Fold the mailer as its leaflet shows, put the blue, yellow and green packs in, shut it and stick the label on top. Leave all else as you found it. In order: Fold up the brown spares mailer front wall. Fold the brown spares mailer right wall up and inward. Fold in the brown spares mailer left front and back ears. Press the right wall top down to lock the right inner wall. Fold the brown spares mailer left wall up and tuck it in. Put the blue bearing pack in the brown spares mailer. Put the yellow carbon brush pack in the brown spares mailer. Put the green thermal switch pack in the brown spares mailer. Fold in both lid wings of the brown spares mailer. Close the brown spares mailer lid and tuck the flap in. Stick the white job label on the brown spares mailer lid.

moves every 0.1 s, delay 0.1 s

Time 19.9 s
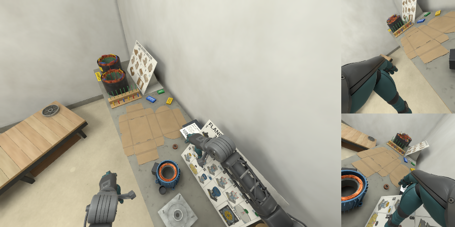C550 R527664328500600501452499588096t515488623i521606624m504606625r487607622e595648243 L440676289500600500549500413096t515512623i521394624m504394625r487393622e446652180 E471550

hold
R500499500 L500499500
R500495500e500495500 L500495500e500495500
R500490500e500490500 L500490500e500489500
R500485500e500484500 L500485500e500484500
R500481500e500481500 L500481500e500481500
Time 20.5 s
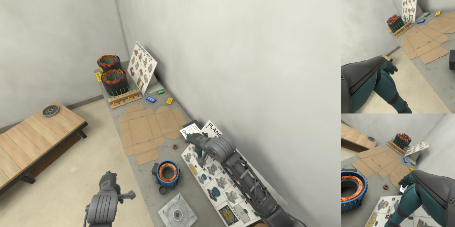C551 R527663328499600501452499588096t515488623i521606624m504606625r487607622e595647243 L440675289500600500549500413096t515512623i521394624m504394625r487393622e446651180 E471550

R500476500e500479501 L500476500e500478501
R500472500e499478503 L500472501e500478502
R500474500e499478502 L500475500e500478501
R500478500e500478500 L500478500e500478500
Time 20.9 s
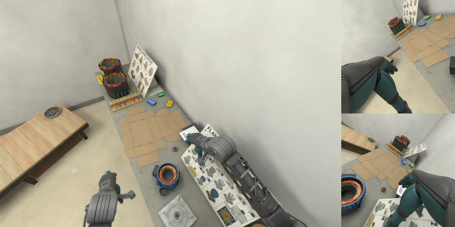C550 R528660330499600501452499588096t515488623i521606624m504606625r487607622e596645245 L441671291499600500549501413096t515512623i521394624m504394625r487393622e447649182 E471550

R500480500e500478500 L500480499e500478499
R500479500e500478500 L500478500e500478500
R500477500e500478500 L500477500e500478500
R500477500e500478500 L500477500e500478501
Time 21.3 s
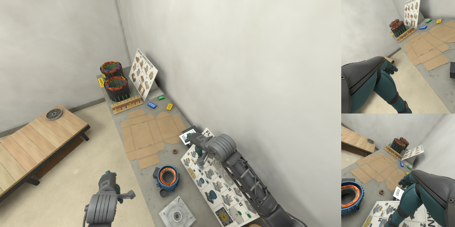C551 R529663325500600501451499587096t515488623i521606624m504606625r487607622e597648240 L441674285500600500549500413096t515512623i521394624m504394625r487393622e448652177 E471550

R500479500e500478500 L500479500e500478500
R500478500e500478500 L500478500e500478500
R500479500e500478500 L500479500e500478500
R500478500e500478500 L500478500e500478500
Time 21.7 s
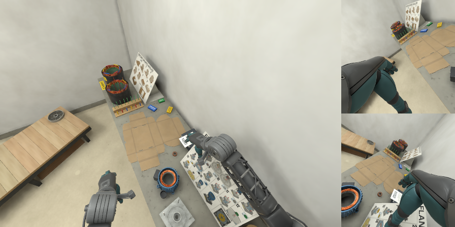C550 R527664327500600501451499587096t515488623i521606624m504606625r487607622e596649242 L440675287500600500549500413096t515512623i521394624m504394625r487393622e446653179 E471550

R500479500e500478500 L500479500e500478500
R500478500e500478500 L501478500e500478500
R500478500e500478500 L500478500e500478500
R500478500e500478500 L500478500e500478500
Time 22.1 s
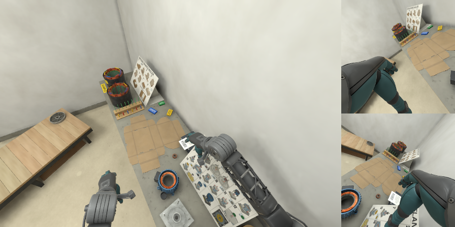C550 R527662327499600501452499588096t515488623i521606624m504606625r487607622e595648242 L440674289500600500548500413096t515512623i521394624m504394625r487393622e445651180 E471550

R500479500e500478500 L500479500e500478500
R500479500e500478500 L500479500e500478500
R500479500e500478500 L500479500e500478500
R500478500e500478500 L500478500e500478500
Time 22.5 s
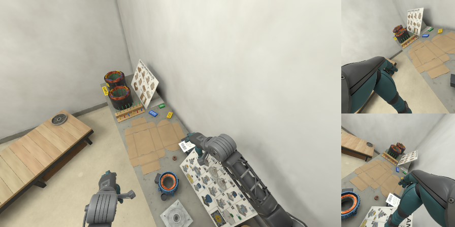C550 R529660329500600501451499587096t515488623i521606624m504606625r487607622e597645244 L442671289500600500549500413096t515512623i521394624m504394625r487393622e448649180 E471550

R500478500e500478500 L500478500e500478500
R500479500e500478500 L500479500e500478500
R500482500e500478498 L500482500e500478499
R500486500e500480497 L500486500e501480498
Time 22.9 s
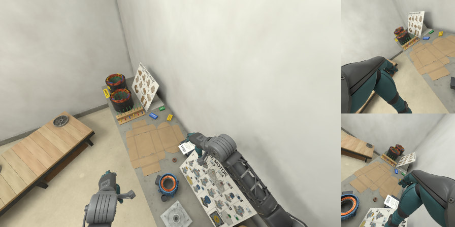C551 R524667325499600501451499587096t515488623i521606624m504606625r487607622e593652241 L438678285500600500550500413096t515512623i521394624m504394625r487393622e444656177 E471550

R500491500e500487498 L500492500e501487499
L500497500
hold
hold
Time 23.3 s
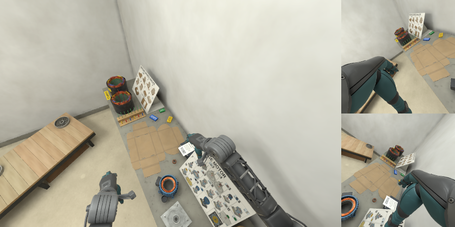C550 R525665330500600501451499587096t515488623i521606624m504606625r487607622e594648245 L438676290500600500549500413096t515512623i521394624m504394625r487393622e445652181 E471550

hold
R496508479t500506501i500494501m500493500r500493500 L492506482499504500500t500494501i500506501m500507500r500507500e482497479
R493517457499500499500t500504501i500495501m500499500r500494500 L483514463499509500500t500496501i500505501m500501500r500506500e472494457
R489525440498500499500t500517504i500490503m500493501r500493500 L476520447498512500500t500483504i500510503m500507501r500508500e470490443
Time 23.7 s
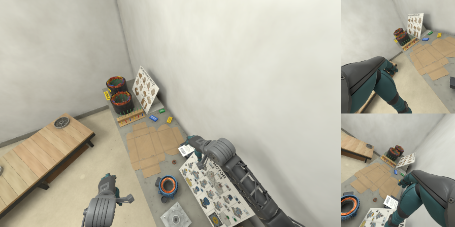C550 R524666325500600501451499587096t515491624i521602625m504603625r487603622e594648242 L436677286499600500546500411096t515509624i521398625m504397625r488397622e443652179 E471550

R490523442498500499500t500506500i500495500m500495500r500495500 L478520448498512499500t500494500i500505500m500505500r500505500e473485441
R490523442m500496500r500495500 L477519447498512499500m500504500r500505500
R490524441498499499500t500497498i500500498m500496499 L476520446498512500500t500503498i500500498m500504499
R490524442t500499500i500501500m500499500 L477521446498512500500t499500500i500499500m500501500
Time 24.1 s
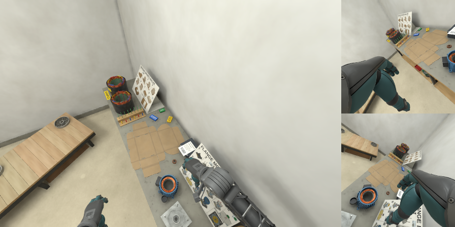C550 R520676301501600498451502587082t515500625i521595626m504598626r488596622e597646223 L427685264500600497530497405082t515500625i521405626m504402626r488404622e431645155 E471550

R490524443498500499500t500516501i500492501m500494500e510483463 L477520447498512499500t500485501i500508501m500507500
R490524442498500499500t500501500i500499500m500499500e516482473 L476520447498512499500t500499500i500501500m500501500
R490524441t500506500i500496500m500498500e513481474 L477520447498512500500t500494500i500504500m500502500
R490523441499500499500t500492499i500503499m500501500e509482475 L477521447498512500500t500507499i500497499m500499500
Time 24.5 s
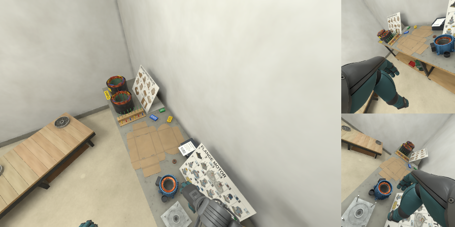C550 R516686277502600496451505587073t515505625i521592626m504594625r488595622e602639207 L418694242500600494512494401073t515495625i521408626m504406625r488405622e419629134 E471550

R489524441498500499500e508485482 L476521446498513499500t500505499
R490524443498500499500e505486483 L476520447498513499500
R490524442498499499500i500501500e505490490 L477520448498512500500i500499500e462440501
R490524441498499499500e502492489 L479519449498511500500e460442515
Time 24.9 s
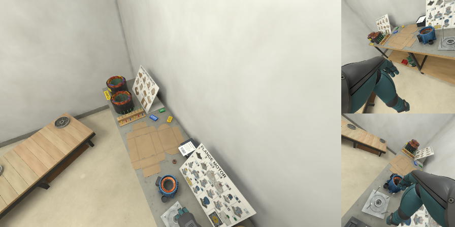C550 R512696252503600494451507587079t515500625i521594625m504595625r488595622e605632198 L408702220499600492494492401079t515500624i521406625m504406625r488405622e406606124 E471550

R490524443e500496493 L481517456498510500500
R490523443498500499500e497498494 L487510472499507500500
R492520450e496502499
R495512469e497502501
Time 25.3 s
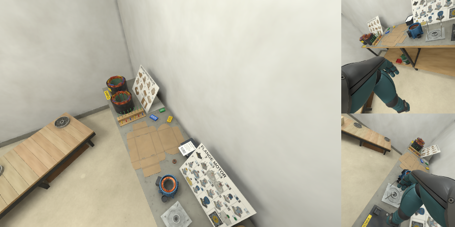C550 R508706229505600492450510586080t515499625i521594625m504595625r488595622e605630195 L402708205498600490482490402079t515500624i521406625m504406625r488405622e392587131 E471550

hold
hold
R500500501 L500500500
hold
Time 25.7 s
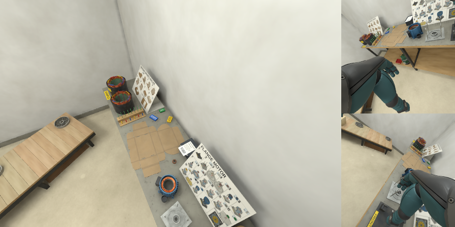C550 R507708223505600491450510586080t515499625i521594625m504595625r488595622e605631195 L402708205498599490482490402079t515500624i521406625m504406625r488405622e392587131 E471550

B502500496
B507500489
B512500481
B517500473
B522501466
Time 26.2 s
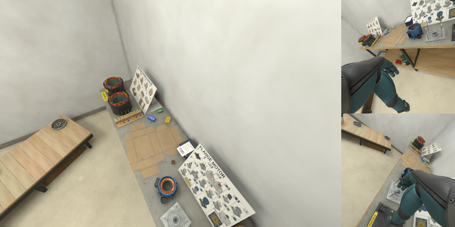C551 R509706222505599491451510586080t515499625i521594625m504595625r488595622e606629193 L404706204498599490482490402079t515500624i521406625m504406625r488405622e393585131 E471550

B528502458
B533503451
B538504444
B543506438
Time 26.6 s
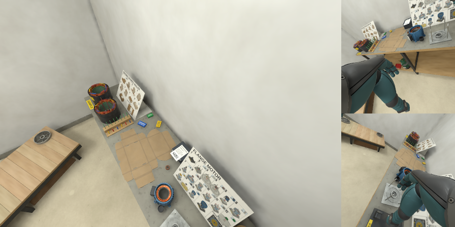C550 R509711225505599491452510587080t515499625i521594625m504595625r488595622e606633195 L403711209498599490480490403079t515500624i521406625m504406625r488405622e392590136 E471550

B548509433
B552513428
B556517423
B559520419
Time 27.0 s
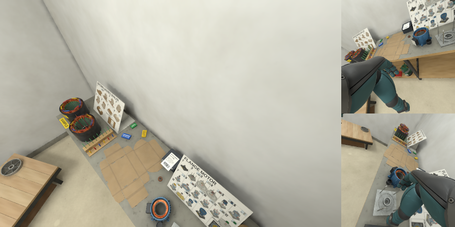C551 R509710223505599491453510587080t515499625i521594625m504595625r488595622e606632192 L404710208498599490480490403079t515500624i521406625m504406625r488405622e392589134 E471550

B561525416
B561530414
B560534413
B559538412
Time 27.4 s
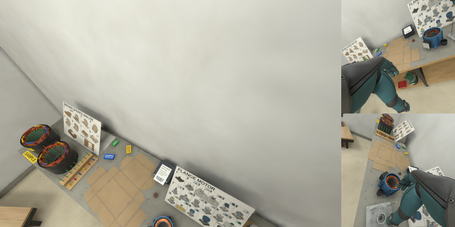C551 R506709224504599491454510588080t515499625i521594625m504595625r488595622e602632191 L400709210497599490478490403079t515500624i521406625m504406625r488405622e387588137 E471550

B557543412
B554546412
B549548414
B544548416
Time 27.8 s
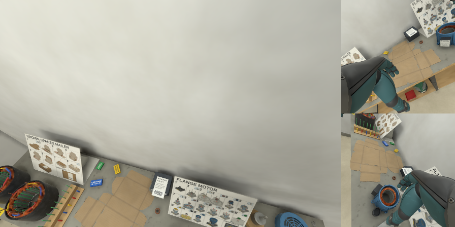C551 R506714222504599491453510588080t515499625i521594625m504595625r488595622e602636191 L400713208497599490479490403079t515500624i521406625m504406625r488405622e388593135 E471550

B540549419
B535548422
B529547426
B524544432
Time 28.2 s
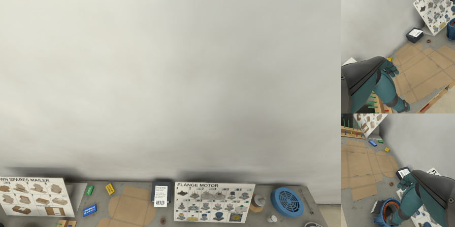C550 R505710221505599491452510587080t515499625i521594625m504595625r488595622e602633191 L399710206498599490480490403079t515500624i521406625m504406625r488405622e388589132 E471550

B519540437
B516536443
B512532449
B509528457
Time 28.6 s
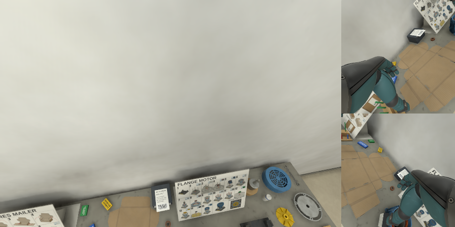C550 R506710220505599491453510588080t515499625i521594625m504595625r488595622e602632188 L400710205498599490479490403079t515500624i521406625m504406625r488405622e388589132 E471550

B506523464
B505518471
B503513479
B502508487
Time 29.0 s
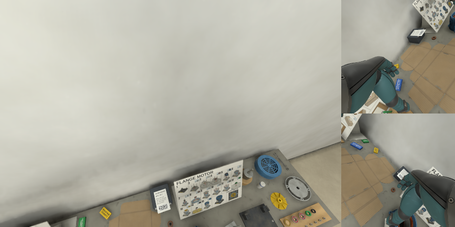C550 R507710223505599491451510587080t515499625i521594625m504595625r488595622e604632194 L401710206498599490481490402079t515500624i521406625m504406625r488405622e390589133 E471550

hold
hold
hold
hold
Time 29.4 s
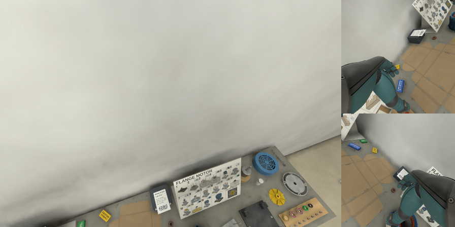C550 R505706221505599491450510586080t515499625i521594625m504595625r488595622e603629192 L400706202498599490482490402079t515500624i521406625m504406625r488405622e390585129 E471550

R500500500
hold
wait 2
E508502
E527506
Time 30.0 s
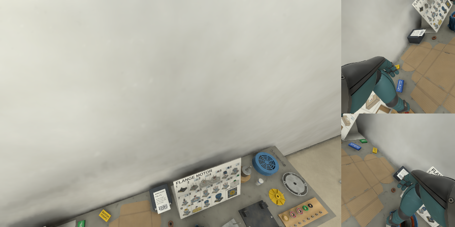C550 R505706221505599491450510586080t515499625i521594625m504595625r488595622e603628192 L400706202498599490482490402079t515500624i521406625m504406625r488405622e390585129 E471550

E557512
E589519
E620526
E643532
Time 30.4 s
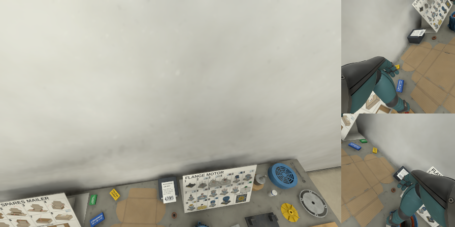C553 R507708220503599490468510594080t515499625i521594625m504595625r488595622e597630174 L400708223496599491464490407079t515500624i521406625m504406625r488405622e376587152 E485553

E659535
E664536
E660535
E647532
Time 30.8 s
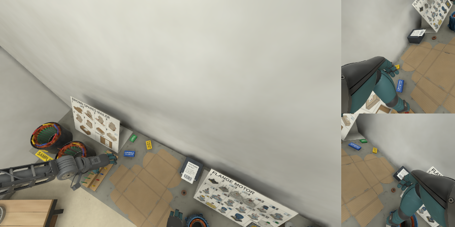C561 R500709217497599490527510596080t515499625i521594625m504595625r488595622e547632127 L414709280491599495417490445079t515500624i521406625m504406625r488405622e354588236 E522561

E624527
E594521
E559513
hold
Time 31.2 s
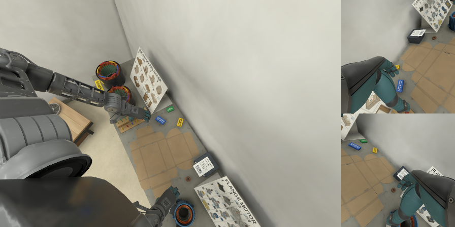C567 R496702227492599493575510566080t515499625i521594625m504595625r488595622e488624126 L458702327490599500401490498079t515500624i521406625m504406625r488405622e384581322 E551568

hold
hold
hold
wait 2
R501511501 L501511501
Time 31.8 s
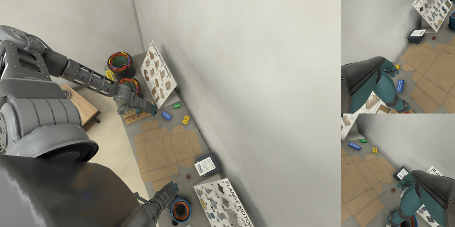C569 R495701226492599494581510558080t515499625i521594625m504595625r488595622e476623126 L467701329490599501401490509079t515500624i521406625m504406625r488405622e393580332 E555569

R502523502 L503523501e499527491
R503532502e512513509 L506532501e501536488
R504538503e522518511 L506539501e507540488
R505545503500501500500e521519514 L508545503500501500500e513542490
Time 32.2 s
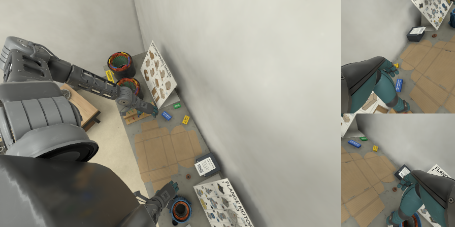C569 R495708226492599494581510558080t515499625i521594625m504595625r488595622e478626128 L468708329490599501401490508079t515500624i521406625m504406625r488405622e393588329 E555569

R506548503 L508548502e518543490
R504548503 L507548503500501500500e519542487
R504547503 L506547504
R505547503 L507547504
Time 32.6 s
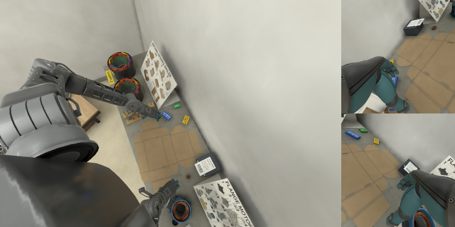C569 R497728228492599494582510557080t515499625i521594625m504595625r488595622e484633136 L470727331490599501401489509079t515500624i521406625m504406625r488405622e399606324 E555569

R504547502500501501500 L506547503
R503545502 L505546502500501500500
R501540501 L502541502
R500533501 L500534501
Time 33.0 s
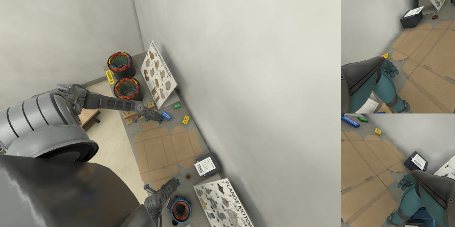C569 R499747229491599494582511556080t515499625i521594625m504595625r488595622e488639147 L473747332490599500401490509079t515500624i521406625m504406625r488405622e408624312 E555569

R500524500 L499524501501500500500
R500514500 L499515500
R499506499 L499507500
hold
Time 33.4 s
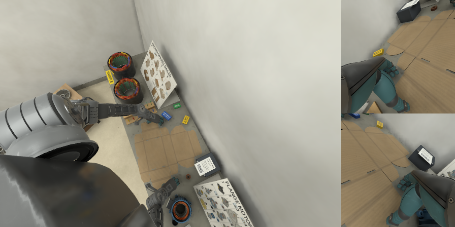C569 R500758229491599494582511556080t515499625i521594625m504595625r488595622e490641155 L473758332490599501401490510079t515500624i521406625m504406625r488405622e417633304 E555569

R499501500
Lm500499500
hold
R495501498500499500500 L494500498m500499500
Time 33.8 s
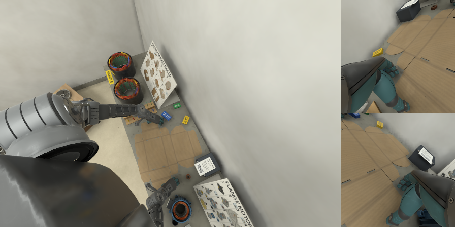C569 R500758229492599494582510556080t515499625i521594625m504594625r488595622e490641155 L473758332490599501401490510079t515500624i521406625m504406625r488405622e418634304 E555569

R483501494500496500500 L481501493500498500500
R470501489499493501500 L468501489500496500500m500499500
R463501485499492501500m501498501 L461501486500495500500
R463501484499491501500 L461501486500495501500e474493487
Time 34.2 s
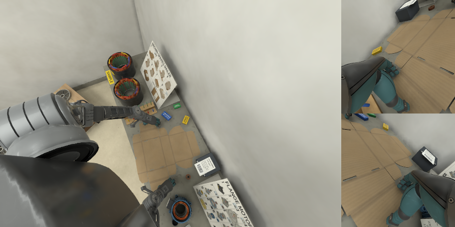C569 R492758227492599494578510561081t515499625i521594625m504596625r488595622e489641154 L465758329490600501401490506080t515500624i521406625m504404625r488405622e412633301 E555569

R464501485500491501500 L461501486500495501500m500501500e476493486
R469501487500493501500m500497500 L460501486500495501500m500502501e478494483
R482502492m500497500 L460501485500495500500e480495480
Rm500497500 L461502485500495500500m500502501
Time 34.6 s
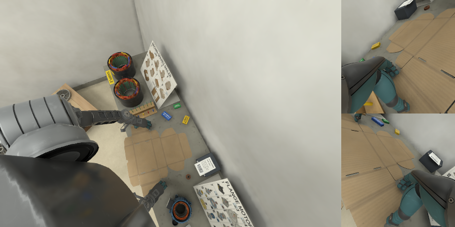C569 R479758222493600494572510569080t515499625i521594625m504595625r488595622e486639151 L449758324490599500401490499081t515500624i521406625m504404625r488405622e402630295 E555569

R499501498 L463502486500495500500
L468502487500496501500m500503500
L481502492
R499498498499500500500 L494497498
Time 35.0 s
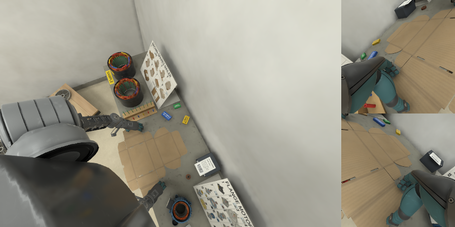C569 R479758221493600494572510569080t515499625i521594625m504594625r488595622e486639151 L436758319490600500401490493080t515500624i521405625m504405625r488405622e396628286 E555569

R498491498501500498500 L502486500
R494487497504500496500m500501500 L512478499497500502500m501500500
R488491496507500493500 L531480495489502503500m500499500e499479550
R485497494509500490500 L548486491483503505500e520486566
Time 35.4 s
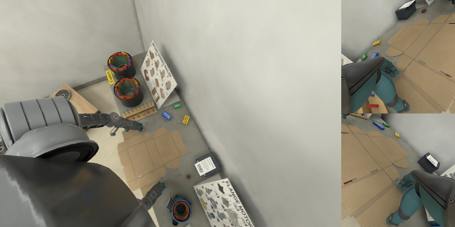C569 R477755220497600497572505569079t515499625i521594625m504593625r488595622e485638148 L438752317489599497401488493079t515500624i521406625m504407625r488405622e391624289 E555569

R483500494510500489500 L553490490483503507500
R482500493511500489500 L554493486485502509500
R487499495508500492500 L553494486489500509500
L549494488495498508500
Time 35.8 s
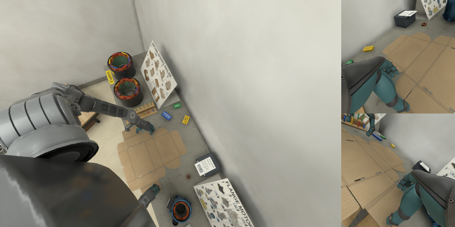C569 R471754218512599511571484569080t515499625i521594625m504594625r488595622e484639153 L459748312478595476403478500079t515500624i521406625m504406625r488405622e403620313 E555569

R499500499 L544494486498497508500
L541495486501496506500
L539495487504495505500
L537496487506494504500
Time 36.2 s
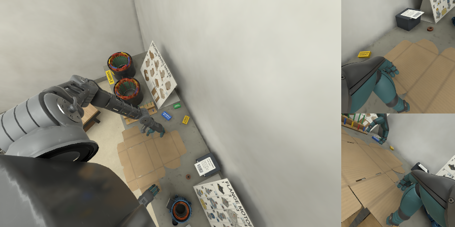C569 R470754218513598512571482568080t515499625i521594625m504594625r488595622e484639155 L477746307470592474405468497079t515500624i521406625m504406625r488405622e416621321 E555569

R500500500 L541495488508492503500
L549494485511490500500
L556492483513488496500
L558492481514487491500
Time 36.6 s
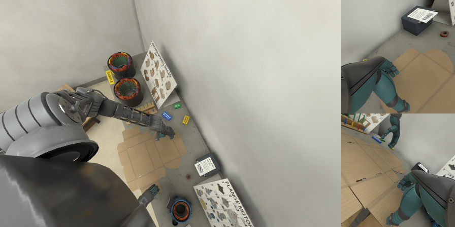C569 R470754218513598512571482568080t515499625i521594625m504594625r488595622e484639155 L495744301471594482407468481079t515500624i521406625m504406625r488405622e420629313 E555569

L557492482514487485500
L552493482514488480500
L539495486512491482500
L519498492507495490500
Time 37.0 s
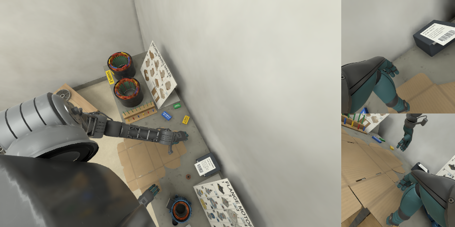C569 R470754218513598512571482568080t515499625i521594625m504594625r488595622e484639155 L519741294495600496408494461079t515500624i521406625m504406625r488405622e423640292 E555569

hold
R500500501501499500500
R500500500
R500500499500500500500
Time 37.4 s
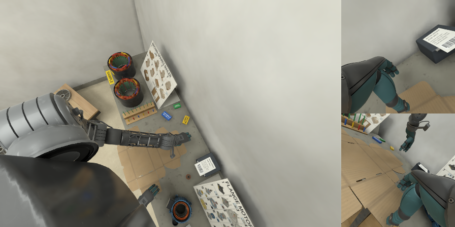C569 R470754218513598513570482569080t515499625i521594625m504594625r488595622e484639155 L522741293500600500409500459079t515500624i521406625m504406625r488405622e424642283 E555569

hold
hold
Lt514494502i501493498m500497500
Lt543468496i502478493m500483500r499492499
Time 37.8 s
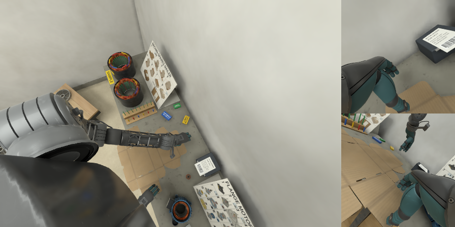C569 R470754218513598513570482569080t515499625i521594625m504594625r488595622e484639155 L522741293500600500409500459079t515500624i521406625m504406625r488405622e424642283 E555569

Lt556441480i503468486m500462492r498480497
Lt540423461i504464478m500454483r497466488
Lt499424454m501465482r496462479
Li502487489m501482488r497478486
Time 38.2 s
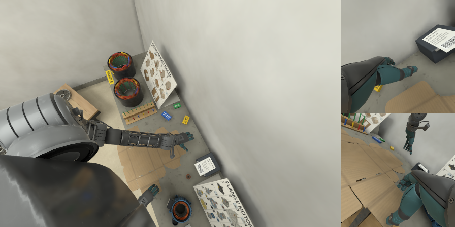C569 R470754218513598513570482569080t515499625i521594625m504594625r488595622e484639155 L522741293500600500409500459052t578432597i525368607m504362615r485376614e424642283 E555569

Lt487481488i501494494m500492493
Lt496497498i500503502m500500499
Lt502502501i499525512m500517510r501509506
Lt502503503i498546510m500543514r502529511
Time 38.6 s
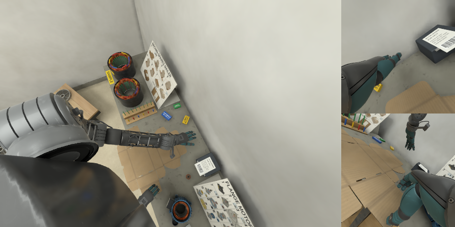C569 R470754218513598513570482569080t515499625i521594625m504594625r488595622e484639155 L522741293500600500409500459027t561399576i526363602m504352607r483362604e424642283 E555569

Lt503504504i498550500m500552504r503548506
Lt502504503m500542496r503545497
Lt501502502m500521494r502529491
Li499504498m500509496
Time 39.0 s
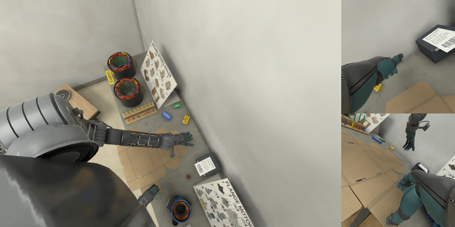C569 R470754218513598513570482569080t515499625i521594625m504594625r488595622e484639155 L522741293500600500409500459000t564403580i524417607m504410614r486414610e424642283 E555569

Lm500504498
R500501500 L500502500
R499504501 L502510498r500501500
R497508501 L505521496
